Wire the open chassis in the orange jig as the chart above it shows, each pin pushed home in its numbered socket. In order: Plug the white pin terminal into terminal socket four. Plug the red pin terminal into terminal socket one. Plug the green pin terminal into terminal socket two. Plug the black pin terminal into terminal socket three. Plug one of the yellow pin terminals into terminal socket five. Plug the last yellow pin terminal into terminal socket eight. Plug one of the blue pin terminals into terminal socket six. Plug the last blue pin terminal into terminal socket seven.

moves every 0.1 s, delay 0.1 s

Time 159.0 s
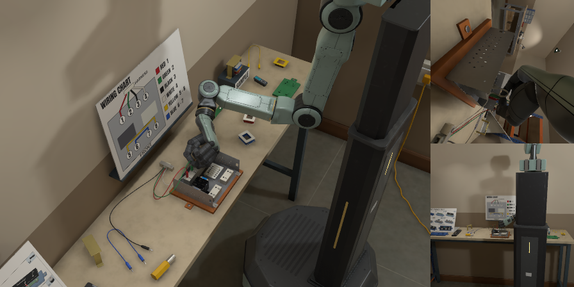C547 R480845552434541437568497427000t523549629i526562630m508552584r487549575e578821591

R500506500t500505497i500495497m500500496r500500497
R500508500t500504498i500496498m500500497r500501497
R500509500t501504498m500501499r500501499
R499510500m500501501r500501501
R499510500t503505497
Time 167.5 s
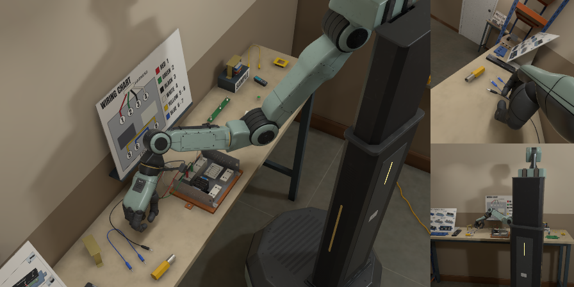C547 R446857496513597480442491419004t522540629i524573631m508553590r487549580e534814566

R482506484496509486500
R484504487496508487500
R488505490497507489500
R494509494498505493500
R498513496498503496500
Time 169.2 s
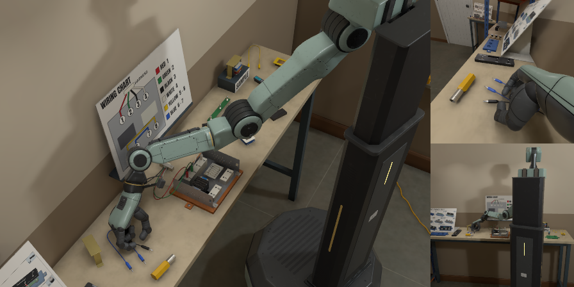C547 R443864488530591471430500428008t522537629i523576631m508553590r487549580e523803561

R506505497
R504505498
R502505500
R500504500
R500503500
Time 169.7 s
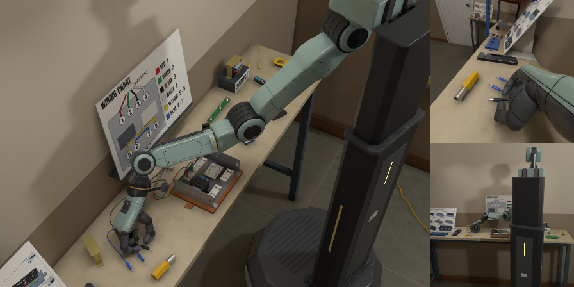C547 R445867487530591471430500428008t522537629i523576631m508553590r487549580e524804560

R500502500
R500502500
R500502500
Rt500499500
hold
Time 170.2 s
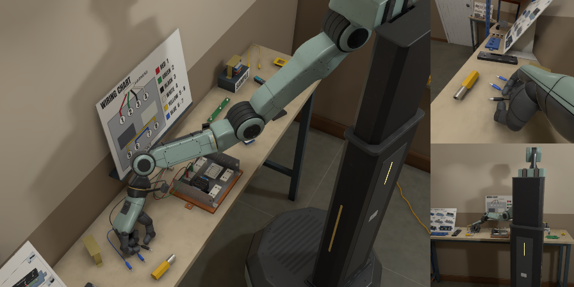C547 R445868487530591470430500428008t522537629i523576631m508553590r487549580e524803560

hold
Rt500502500i500498500
Rt500505500i501495500
hold
Ri501495500
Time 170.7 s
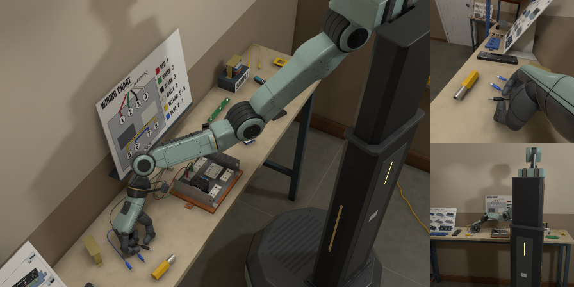C547 R445868487530591470430500428004t523540628i524573631m508553590r487549580e524803560

Ri500495500
Rt499502500i500495500
Rt499503500i500495500
Rt500503500i501495500
R500502501t500504500i501495499
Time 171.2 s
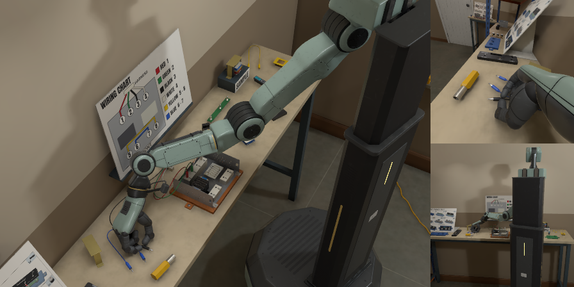C547 R445868487530591470430500428000t522543628i525566631m508553589r487549580e524803560

Rt500501500i500498499
Rt500503499i501496498m500500498r500500498
Rt500504498i501495497m500499496r500500496
Rt500505498
Ri501494497m500500496r500500496
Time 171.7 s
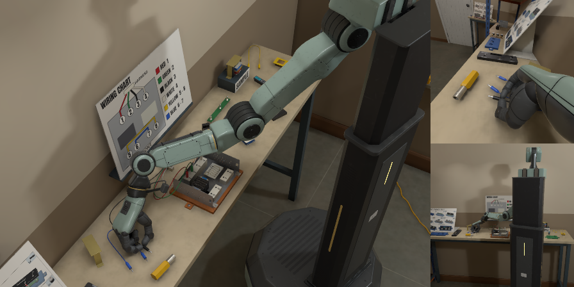C547 R445868487530591470430500428000t523544629i525565631m508552587r487549577e524803560

Rt500506497m500500496r500500497
Rm500500496r500500497
Rm500500496r500500497
hold
Rm500500496r500501497
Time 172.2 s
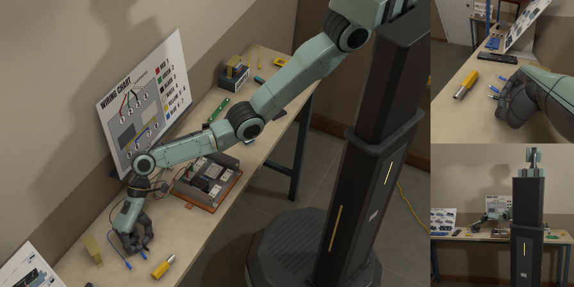C547 R445868487530591470430500428000t523544629i525565631m508552581r487549572e524803560

R500499500
R500495500m500501497r500501497
R501489500t500505498m500501498
R502481504502501501500t500504499i500496498m500501499r499501498
R503475509505501502500t500503499m500500501r499501500
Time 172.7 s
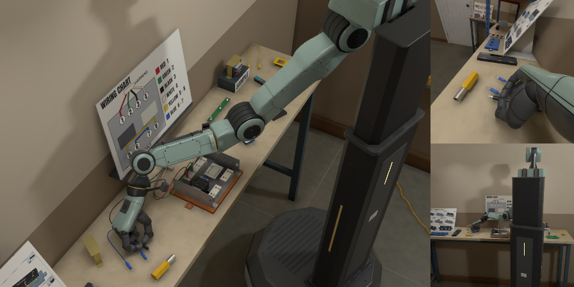C547 R445865488530591471430500429000t523544629i525565631m508553576r487550569e526805561

R506476515509502503500t500504498m500500502r500501501
R508482521513503504500t500505498i501495498m500500501
R509484526515505505500t500505497i501495497r500501500
R509484528516506505500t500506497i501494497m500501499r500500499
R509485528516507506500i501494496m500501498
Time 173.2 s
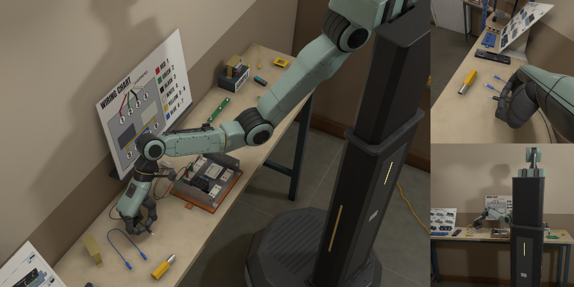C547 R448853499521597489424509435000t522544629i525564631m508553578r486552569e534814562

R509485528515507506500r500500499
R511483527515508507500
R511481526516508507500
R512481525516507507500
R513480523516507507500
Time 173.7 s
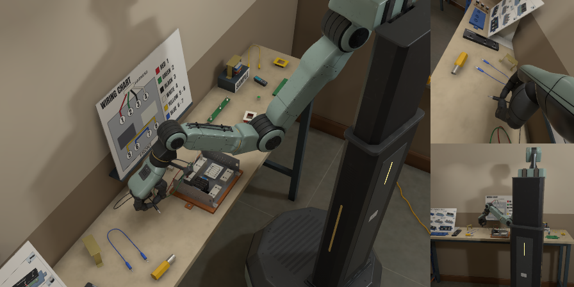C547 R454843517506598516413514452000t522544629i525564631m508554576r486552568e543819562

R515479522516508507500
R516479521516508506500
R517481520516507506500
R518482520517507506500
R519485520517508505500
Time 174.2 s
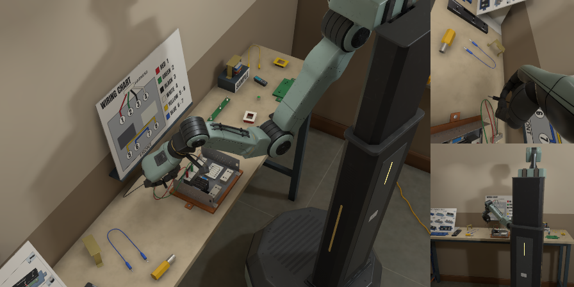C547 R462833529499592540406513467000t522544629i525564631m508554576r486552568e550822558

R519488520517508505500
R518491520517509505500
R518494521517509504500
R517497522516509504500
R516499523516509504500
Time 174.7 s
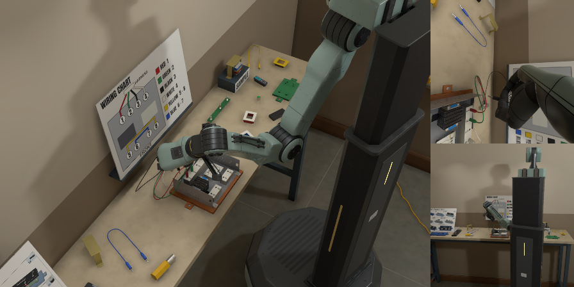C547 R472827541499576565401511487000t522544629i525564631m508554576r486552568e557825557

R516502524516510504500
R516504523516509505500
R514505522516508505500
R513507521516508505500
R512509518514506505500
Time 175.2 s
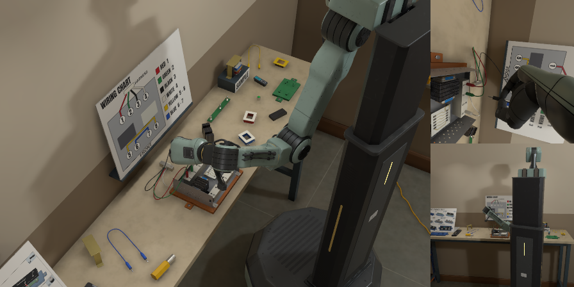C547 R482828556507552585400501507000t522544629i525564631m508554576r486552568e565829560

R509510515512504504500
R506514511509503503500t501506497i501495497
R504516507506502502500i501494497
R502510503t501504498i501496498
Rt501505497i501495497
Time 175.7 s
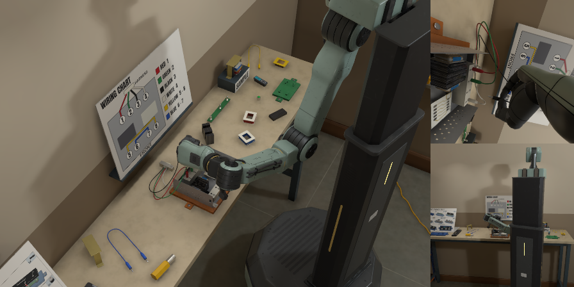C547 R485834562509540591401494512000t522544629i525564631m508554576r486552568e570832564

Rt500505498
Rt500504498i500496498m500499502r500500501
Rm500499503r500499502
Rm500499504r500499503
Ri501496498
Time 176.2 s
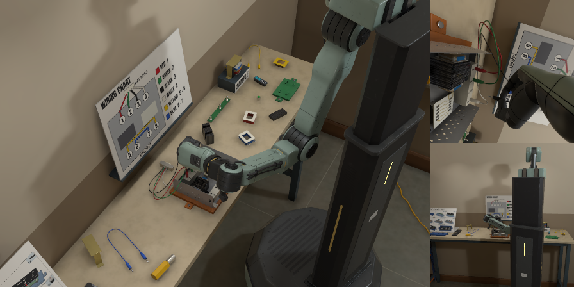C547 R485834562509540591401494512000t522543629i525564631m508553579r486551570e570832564

hold
hold
R500508500499501501500
R500515500498501502500
R500517500498500502500
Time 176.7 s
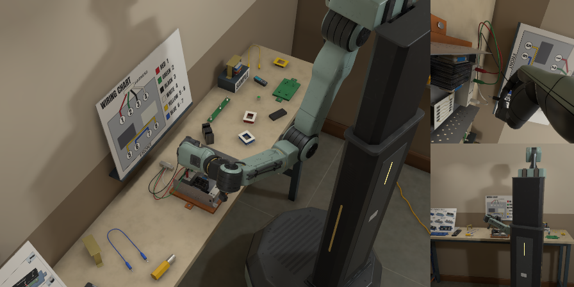C547 R485836561509541591401493513000t522543629i525564631m508553580r486551571e571832565

R500517500
R500514500499500501500
R500510500
R500508500
R500506500
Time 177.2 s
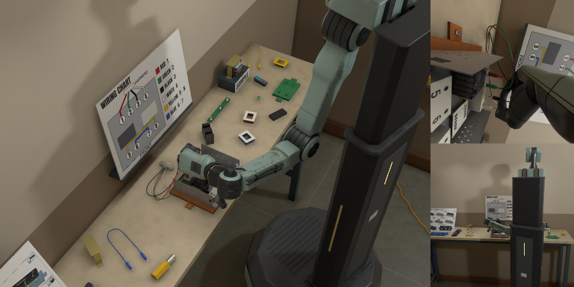C547 R485844561508543590401492513000t522543629i525564631m508553580r486551571e572833566

R500505500
R500505500
hold
R501502500
hold
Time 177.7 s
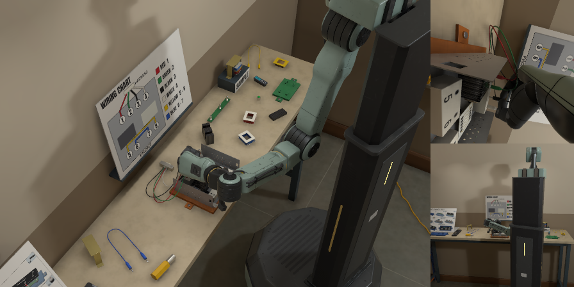C547 R485846561508543590401491513000t522544629i525565631m508553580r486551571e572833566

R500501501t501505498i501495497m500500499
Rm500500498r500500499
Rt501506497i501494497m500501497r500501498
Rt501507497i501493496r500501497
Rm500501498
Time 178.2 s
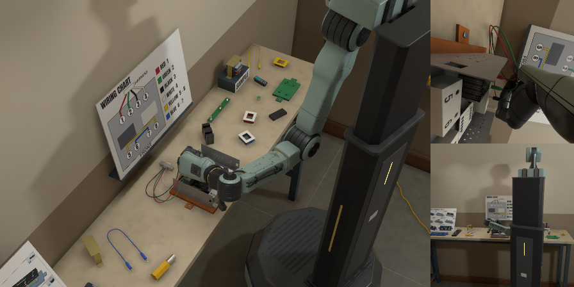C547 R485846561508543590401491513000t521544629i525564631m508554577r486551568e572833566

hold
hold
R501502500t502510495i502491494
R501503501i502490494
R500504501t502511495
R500506501
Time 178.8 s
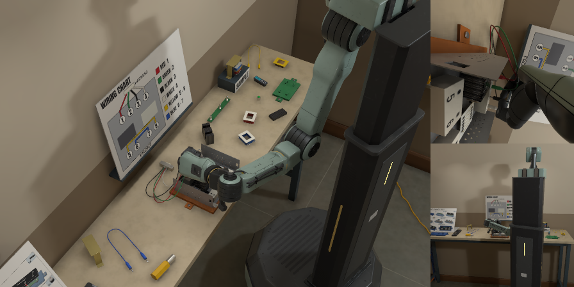C547 R485847561508543590401491513000t521544629i525565631m508554576r486552568e572833566

hold
hold
hold
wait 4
R500501500t502510495i502491494m500500501
R500500500500500500500t502505497i501497497m500501504r500498505
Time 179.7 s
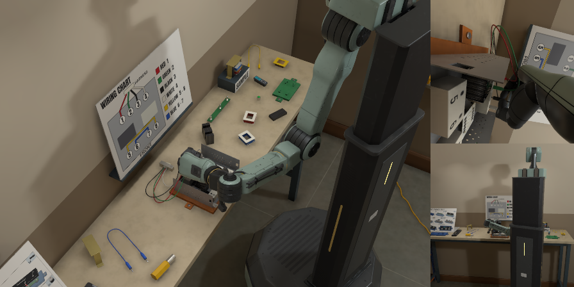C547 R485847561508543590401491513000t521544629i525565631m508554576r486552568e572833566

Rt501500499i500504499m500497508r500497508
Rt501498500i499506500m500498511r500499507
R501499501t501497500i499506500r500499507
R501498501501500499500i499505500m500501506r500499505
R500496501502500499500t500499500
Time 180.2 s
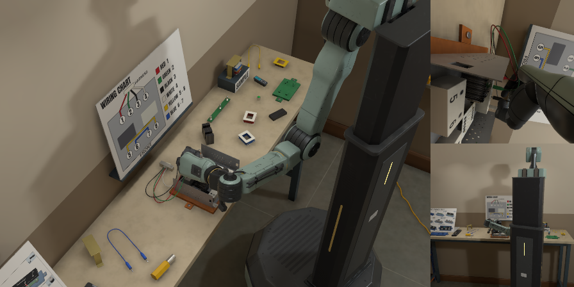C547 R485847562508543590401492513001t522542629i524571631m508552588r486548578e572833567

R500495501502500499500i500502500
R501495501502499498500i500499500
R501495502
R500497501501500499500
Ri500499500
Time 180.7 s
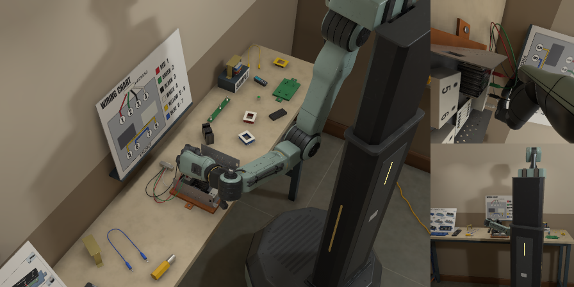C547 R485844562509540591401494512002t522541629i524572630m508553590r486548580e572833566

R500500500
hold
Rt500501500i500498500
Rt500505500i501495500
hold
Rt500504500i501495500
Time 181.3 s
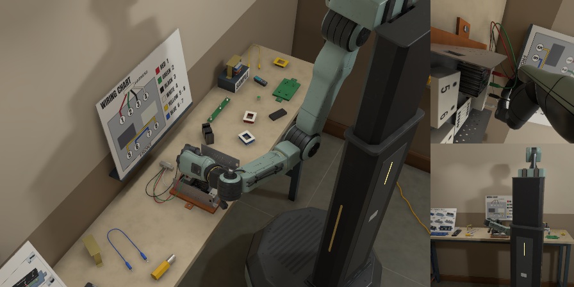C547 R485844562509540591401494512000t522544629i525568631m508553590r486548580e572833566

Rt500504500i500495500
Ri500495500
Rt500504500i501495499
Rt500505499i501495498
Rt500501499i500498499
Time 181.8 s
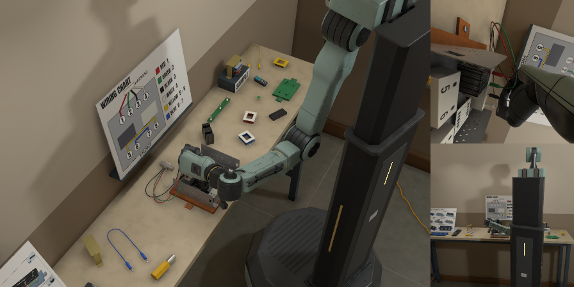C547 R485844562509540591401494512000t522547630i525564632m508553590r486548580e572833566

Rt500507496i501493496m500500498r500501499
Rt501512493i502488493m500499496r500500496
Rt502516490i503485490
Rm500500496r500500496
R500503500t501513492i500487492m500500496r500500497
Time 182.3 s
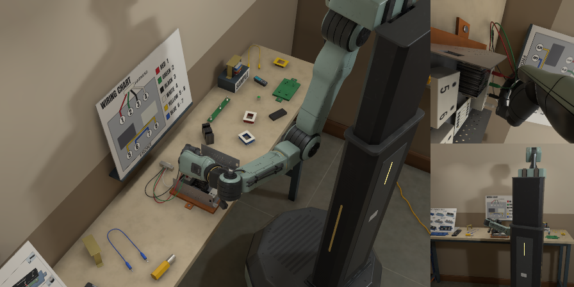C547 R485844562509540591401494512000t523548629i527562631m508552586r486548576e572833566

R500505500t502512493i501489493m500500496r500500497
R500506500i502488493m500500496r500501497
R500508500t503513492i503488492m500500496r500501497
R500508501r500501497
R500510501t502512493i502489493m500501497r500501498
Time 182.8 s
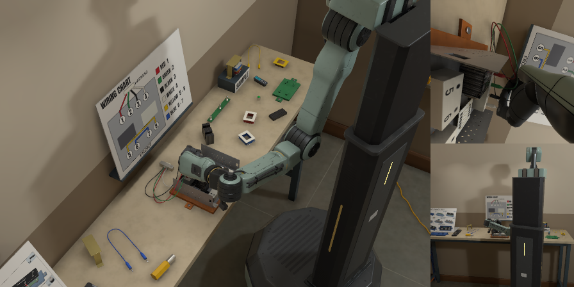C547 R485846562509540591401494512000t521548629i525563631m508552580r486549571e572833566

R500509501t502509495i502491495m500501499
R500510501t502507496i501493496m500501501r500501501
R501512500m500500503r500500502
R501511500t504507497
Rt505506498
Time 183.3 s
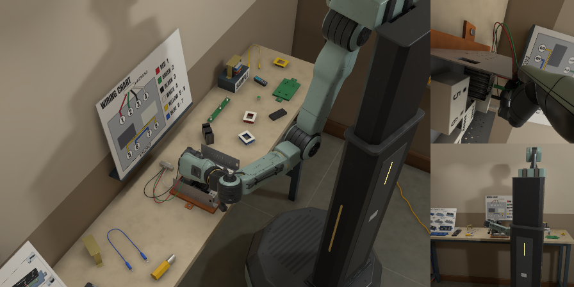C547 R485848562509540591401493512000t517548628i525563631m508553580r486550571e572833566

Rt506504499i501494497m500500502r500500502
hold
Rt506505498
Rt507506498i502493496
R501504501500500499500t507503499i501496497m500499502r500499501
R501501501500500500500t506497500i500503499m500500503r500499504
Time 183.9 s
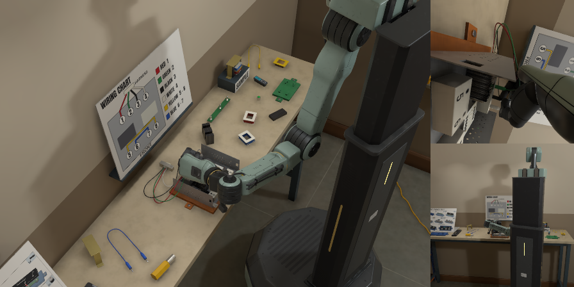C547 R485848562509541591401493513000t516548628i526564631m508553583r486550574e572833566

R501500500t505493500i499508499m499500506r500499506
R501500499t504492501i498509500m499500506r500499505
R500495499t503493500i498508500
R500489499t502497500i499505500
R500481498t501499500i500501500
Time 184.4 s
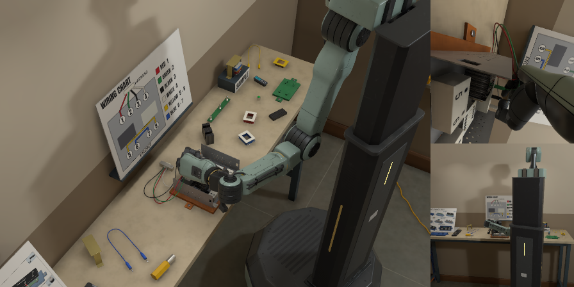C547 R485846562509540591401493512004t522540628i524573630m508552590r486548579e572833566

R500475498499501500500i500499500
R503476506496502500500
R507479519493503501500i500499500
R509484533489505500500
R510487542487506499500i500499500
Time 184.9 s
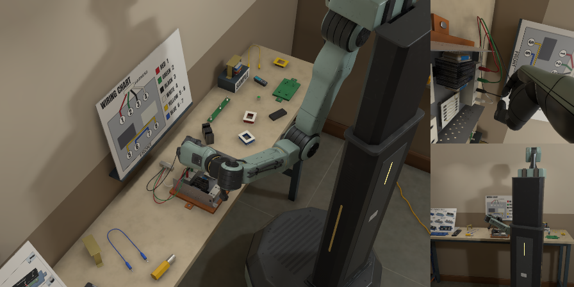C547 R488834569512551585402494518004t523539629i524573630m508552590r486548580e572833569

R512491548486506499500
R513493551485506499500
R513495553485506499500
R514496553485506499500
R514498550486505500500
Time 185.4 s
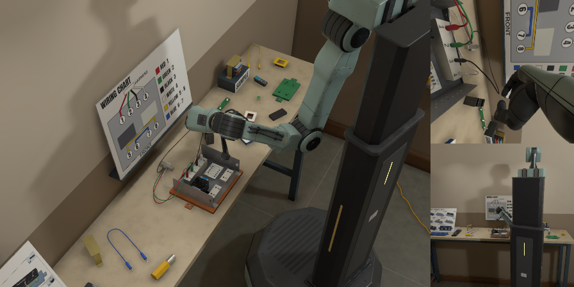C547 R495832593521571567404502528004t523540629i524572630m508552590r486548580e577836581

R513498544488504501500
R513499541489503501500
R512498538489503501500
R512499537490503501500
R512499536491502502500
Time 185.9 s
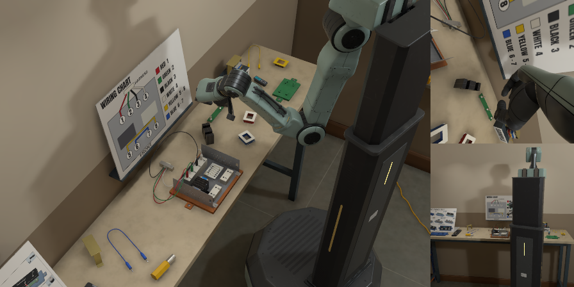C547 R502831616524585546406508533004t523540629i524572630m508552590r486548580e580837588

R513498534491502503500
R514497533492502503500
R514497533493501503500
R514497532493501503500
R515496532493501504500
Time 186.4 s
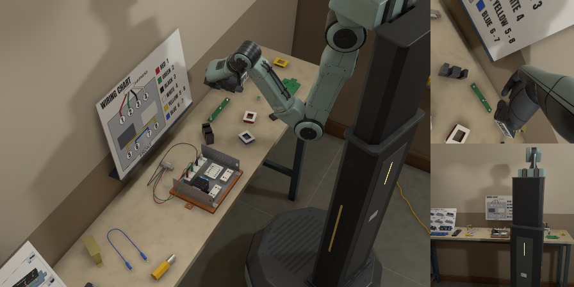C547 R511831635520594529406509534004t523540629i524572630m508552590r486548580e582837593

R516496532494501505500
R517496532494501505500
R517496532494501505500
R518496532495501505500
R519496533496501505500
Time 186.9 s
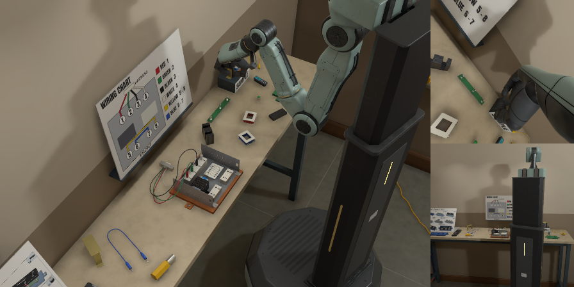C547 R520828653510598517406504534004t523540629i524572630m508552590r486548580e584837600

R520496533496501505500
R521496534496501505500
R522497536495502506500
R524499538495502506500
R525500540495501506500
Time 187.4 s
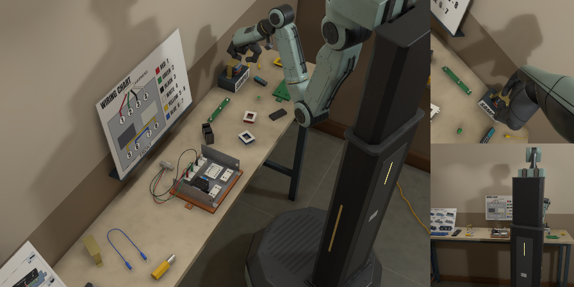C547 R530827670500600509407497536004t523540629i524572630m508552590r486548580e586835610

R526501543494501506500
R526503546493501506500
R525506548492501506500
R522510549490502505500
R518512548489502504500
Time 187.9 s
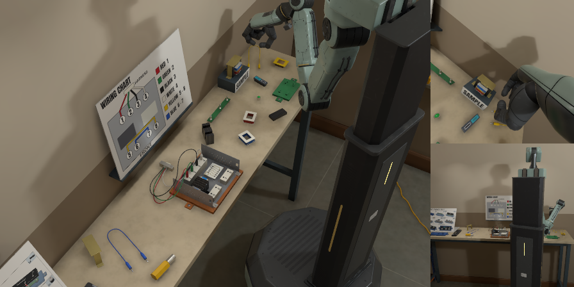C547 R544829694488599494408491538004t523540629i524572630m508552590r486548580e591830628

R513515543489502503500
R508517538489501503500
R504518534489501502500
R499522528489501500500
R495525521489500499500
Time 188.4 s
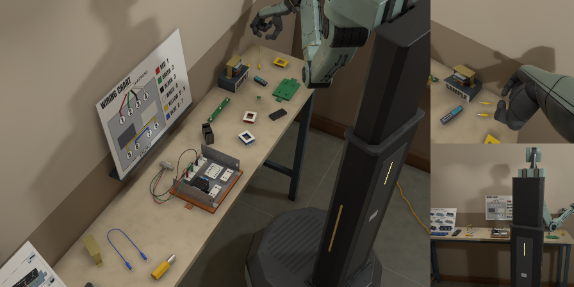C547 R550838715481594471409495542004t523540629i524572630m508552590r486548580e593821646

R494524512493500499500
R495520504497500499500
R496512499
R498503499
hold
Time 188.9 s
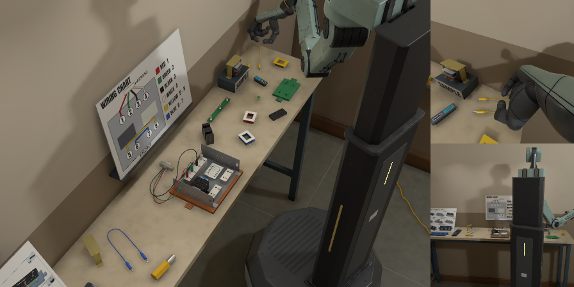C547 R548847719482591461409500542004t523540629i524572630m508552590r486548580e592818649

R500500500500500500500
hold
hold
hold
R503504493500499500500
